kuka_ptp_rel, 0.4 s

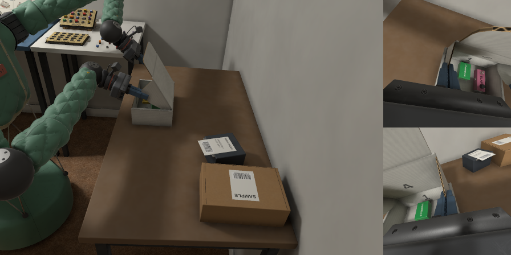R joints 89 48 -89 135 20 -90 91, 731 -139 131, 94 -5 -35, -7 -100 -3, 2. L joints 116 39 -107 127 56 -77 97, 730 74 155, 74 0 -67, 3 -100 3, 2. Torso joints 458. Base. Camera 831 -1078 704, 8 79 -60, 100 -3 9

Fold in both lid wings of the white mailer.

R: PTP_REL {A1 -1.41, A2 1.44, A3 -2.54, A4 0.53, A5 -8.87, A6 3.42, A7 -0.52}
R: GRIP(0.3)
L: PTP_REL {A1 -0.80, A2 0.61, A3 -1.98, A4 2.02, A5 -8.22, A6 0.42, A7 0.41}
L: GRIP(0.0)
